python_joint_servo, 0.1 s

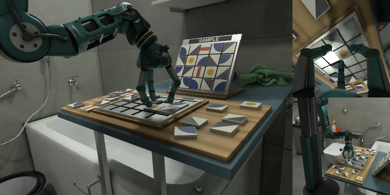R joints -1 2 105 -33 -83 -126, 435 -51 62, 2 0 -100, -57 82 -1, 55, tips 0 -37 153, 30 17 153, -30 17 153. Torso joints 811. Base. Camera 43 -473 211, 62 75 -24, 75 -65 -8
arm.servo_j([-0.023, 0.042, 1.835, -0.573, -1.446, -2.202])
arm.gripper.move(0.055)
arm.move_thumb(0.000, -0.037, 0.153)
arm.move_index(0.030, 0.017, 0.153)
arm.move_middle(-0.030, 0.017, 0.153)
torso.move(0.811)
base.move(0.000, 0.000, 0.000)

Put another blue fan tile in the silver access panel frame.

arm.servo_j([0.100, 0.028, 1.868, -0.585, -1.474, -2.222])
arm.gripper.move(0.053)
arm.move_thumb(0.000, -0.035, 0.153)
arm.move_index(0.030, 0.017, 0.152)
arm.move_middle(-0.031, 0.017, 0.153)
